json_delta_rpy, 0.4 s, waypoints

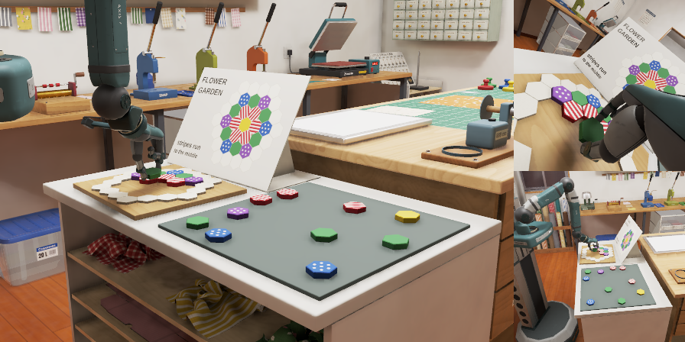R 401 345 61, 9 17 -98, 77 62 18, 25, tips 15 19 124, 15 72 126, 6 44 64. Base. Camera 137 -961 399, 36 90 -25, 92 -38 -1

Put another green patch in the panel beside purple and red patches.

{"arm": {"position": {"x": -36.8, "y": 62.5, "z": -5.6}, "rotation": {"roll": 0.9, "pitch": -0.5, "yaw": 7.7}, "grip": 0.10, "thumb": {"thumb_x": 0.0, "thumb_y": 7.4, "thumb_z": -1.0}, "index": {"index_x": 0.5, "index_y": -6.5, "index_z": -0.8}, "middle": {"middle_x": 0.0, "middle_y": 0.0, "middle_z": -0.1}}, "base": {"forward": 0.1, "left": 0.0, "turn_left": 0.0}}
